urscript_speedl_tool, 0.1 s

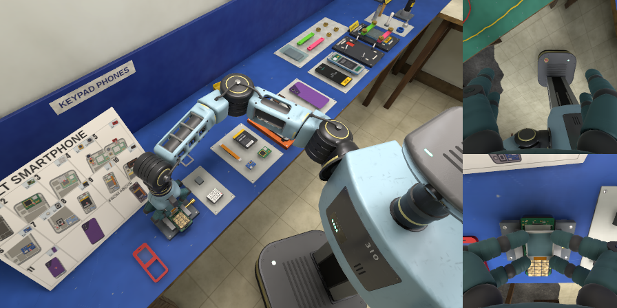R -171 754 313, 0 100 0, 69 -1 73, 22, tips 19 -19 109, 19 19 109, -19 19 109, -19 -19 109. L 100 476 -88, 0 100 0, -28 0 96, 112, tips 19 66 131, 19 -66 131, -19 -66 131, -19 66 131. Base. Camera 1600, 1 83 56, 100 -2 0

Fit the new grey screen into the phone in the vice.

speedl(in_tool([0.000, 0.000, 0.000, 0.00, 0.00, 0.00]), a=5) # right
rq_move(239) # right
set_thumb([0.000, 0.000, 0.000]) # right
set_index([0.000, 0.000, 0.000]) # right
set_middle([0.000, 0.000, 0.000]) # right
set_ring([0.000, 0.000, 0.000]) # right
speedl(in_tool([0.000, 0.000, 0.000, 0.00, 0.00, 0.00]), a=5) # left
rq_move(0) # left
set_thumb([0.000, 0.000, 0.000]) # left
set_index([0.000, 0.000, 0.000]) # left
set_middle([0.000, 0.000, 0.000]) # left
set_ring([0.000, 0.000, 0.000]) # left
set_base([0.000, 0.000, 0.00])
